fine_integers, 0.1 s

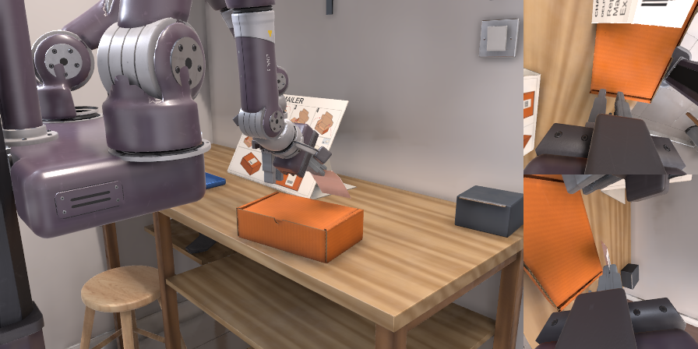R 482 -52 170, 79 18 -58, 57 12 81, 0. L 481 94 125, 0 0 -100, -98 -22 0, 19. Base. Camera -207 -747 428, 59 76 -26, 78 -62 -3
48198,-5175,16992,14943,18495,9565,30,48052,9360,12465,-24523,19612,19,1900,0,0,0

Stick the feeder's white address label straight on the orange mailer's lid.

45729,-3355,16924,14905,18572,9595,0,48071,9363,12454,-24516,19606,4,1900,4,-6,0
